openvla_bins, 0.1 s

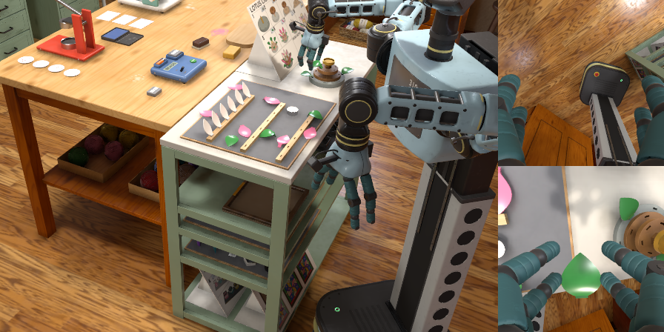R 212 -367 2054, -4 64 77, 50 -65 57, 39, tips 19 -28 131, 19 27 131, -19 28 132, -19 -28 132. L 182 66 1156, -3 81 59, -48 -53 70, 112, tips 19 66 131, 19 -66 131, -19 -66 131, -19 66 131. Base. Camera 1918, 3 -81 -59

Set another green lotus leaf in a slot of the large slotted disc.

134 121 137 136 142 142 89 128 128 128 128 128 128 128 128 128 128 128 128 128 128 128 128 128 128 255 128 128 128 128 128 128 128 128 128 128 128 128 128 128 128
